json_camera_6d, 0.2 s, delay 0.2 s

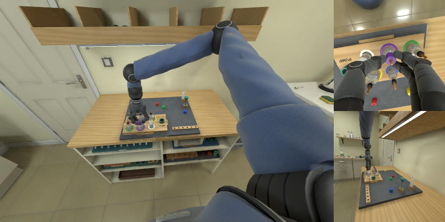R -191 75 783, -6 74 67, -99 -13 5, 13, tips 0 -18 175, 15 18 177, -15 17 178. Base. Head -20 41. Camera 675, 0 -75 -66
{"arm": {"position": [-0.191, 0.075, 0.783], "rotation": [-0.129, 0.658, -0.742, -0.990, -0.134, 0.053], "gripper": 0.013, "thumb": [0.000, -0.018, 0.175], "index": [0.015, 0.018, 0.177], "middle": [-0.015, 0.017, 0.178]}, "base": [0.000, 0.000, 0.000], "head": [-0.352, 0.718]}

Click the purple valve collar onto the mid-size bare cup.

{"arm": {"position": [-0.190, 0.077, 0.785], "rotation": [-0.120, 0.659, -0.743, -0.991, -0.123, 0.051], "gripper": 0.017, "thumb": [0.000, -0.021, 0.175], "index": [0.015, 0.021, 0.178], "middle": [-0.015, 0.019, 0.178]}, "base": [0.000, 0.000, 0.000], "head": [-0.352, 0.718]}
